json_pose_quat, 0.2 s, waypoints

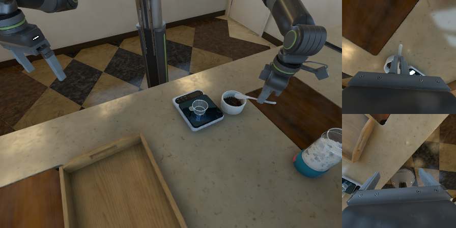R 599 14 232, 0 0 -100, 0 -100 0, 110. L 365 632 99, -2 -11 -99, 99 -16 0, 6. Camera 856 505 528, -59 -25 -77, -35 94 -3
{"right": {"position": [0.599, 0.014, 0.232], "rotation": [0.001, 1.000, -0.001, -0.001], "gripper": 0.110}, "left": {"position": [0.365, 0.632, 0.099], "rotation": [0.035, 0.760, 0.647, -0.043], "gripper": 0.006}}

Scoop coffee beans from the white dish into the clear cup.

{"right": {"rotation": [0.000, 1.000, -0.001, -0.001]}, "left": {"position": [0.365, 0.631, 0.104], "rotation": [0.010, 0.761, 0.648, -0.014], "gripper": 0.000}}
